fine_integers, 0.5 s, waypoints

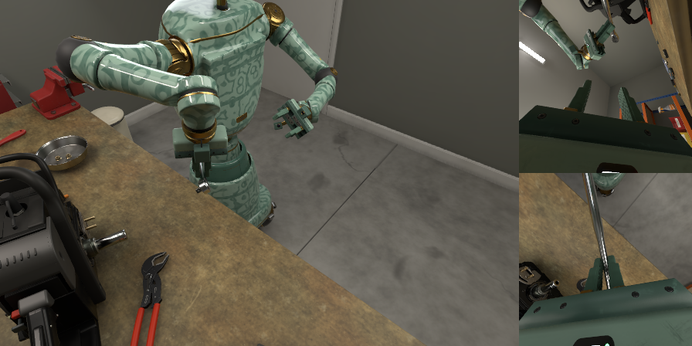R 444 -426 1030, -16 1 -99, 60 80 -8, 12. L 473 -152 1030, 21 -92 32, 78 -4 -62, 50. Camera 922 -755 1537, -49 55 -68, 75 66 -2
44419,-42557,102989,-9492,-28340,561,1178,47299,-15200,102997,4543,13894,-17472,4982

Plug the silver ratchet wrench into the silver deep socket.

33618,-54280,97630,-6857,-26185,4897,0,35842,-23145,102143,3488,16680,-22853,4982
